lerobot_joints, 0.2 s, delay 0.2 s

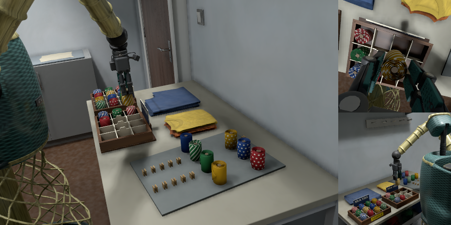R joints 138 5 54 117 130 50 66, 525 135 216, 1 -1 -100, 27 -96 1, 48. Torso joints 636. Base. Camera 721 -1089 630, -1 91 -41, 100 -3 -9
{"j1.pos": 138.1, "j2.pos": 4.9, "j3.pos": 54.0, "j4.pos": 117.3, "j5.pos": 130.3, "j6.pos": 50.3, "j7.pos": 65.5, "grip.pos": 43, "t1.pos": 636.5, "forward.pos": 0.0, "left.pos": 0.0, "turn_left.pos": 0.0}

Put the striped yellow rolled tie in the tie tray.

{"j1.pos": 138.3, "j2.pos": -1.5, "j3.pos": 55.1, "j4.pos": 120.5, "j5.pos": 129.5, "j6.pos": 44.1, "j7.pos": 72.9, "grip.pos": 40, "t1.pos": 636.0, "forward.pos": 0.2, "left.pos": 0.0, "turn_left.pos": 0.0}
